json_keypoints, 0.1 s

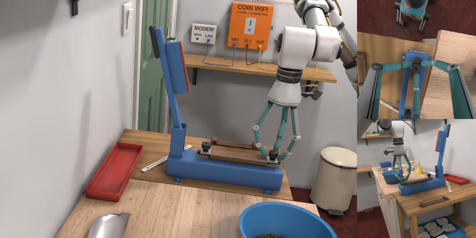R 413 147 94, 0 0 -100, 19 98 0, 28, tips 0 -21 199, 18 10 199, -18 10 199. Camera 439 1080 545, 23 -89 -39, -96 -28 8
{"arm": {"points": [412.7, 147.1, 213.9, 407.8, 123.3, 93.9, 417.2, 170.7, 93.9], "thumb": [0.0, -20.7, 199.1], "index": [17.9, 10.0, 199.0], "middle": [-18.0, 9.9, 199.2]}}

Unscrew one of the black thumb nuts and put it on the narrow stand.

{"arm": {"points": [412.9, 146.8, 213.9, 394.5, 131.2, 94.0, 430.7, 162.7, 93.9], "thumb": [0.0, -20.7, 199.0], "index": [17.1, 9.6, 198.8], "middle": [-18.1, 9.9, 199.1]}}
